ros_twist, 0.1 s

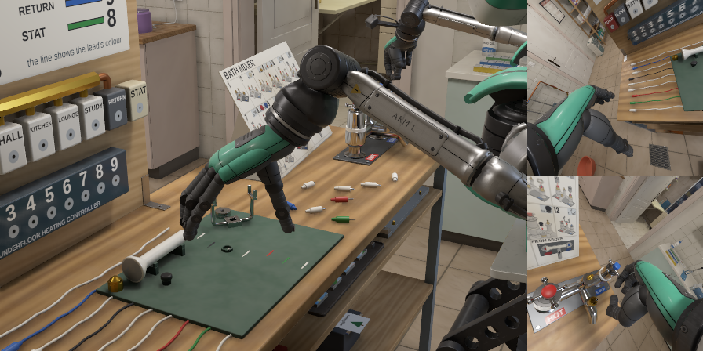R 500 -601 199, 0 0 -100, 58 -82 0, 6, tips 17 32 106, 18 63 108, 7 43 74, -10 40 66, -22 39 60. L 312 494 273, 1 0 -100, -88 -47 -1, 96, tips 15 12 123, 21 -106 124, 4 -106 125, -13 -107 122, -28 -104 102. Base. Camera -103 1175 648, 46 -81 -36, -87 -49 0

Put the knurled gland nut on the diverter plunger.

right_twist: {linear: {x: 0.000, y: 0.000, z: 0.000}, angular: {x: 0.00, y: 0.00, z: 0.00}}
right_gripper: {position: 0.010}
right_thumb: {thumb_x: 0.006, thumb_y: -0.046, thumb_z: 0.050}
right_index: {index_x: -0.005, index_y: 0.051, index_z: 0.055}
right_middle: {middle_x: -0.005, middle_y: 0.004, middle_z: 0.062}
right_ring: {ring_x: 0.000, ring_y: 0.000, ring_z: 0.000}
right_little: {little_x: 0.000, little_y: 0.000, little_z: 0.000}
left_twist: {linear: {x: 0.000, y: 0.000, z: 0.000}, angular: {x: 0.00, y: 0.00, z: 0.00}}
left_gripper: {position: 0.096}
left_thumb: {thumb_x: 0.000, thumb_y: 0.000, thumb_z: 0.000}
left_index: {index_x: 0.000, index_y: 0.000, index_z: 0.000}
left_middle: {middle_x: 0.000, middle_y: 0.000, middle_z: 0.000}
left_ring: {ring_x: 0.000, ring_y: 0.000, ring_z: 0.000}
left_little: {little_x: 0.000, little_y: 0.000, little_z: 0.000}
cmd_vel: {linear: {x: 0.000, y: 0.000}, angular: {z: 0.00}}
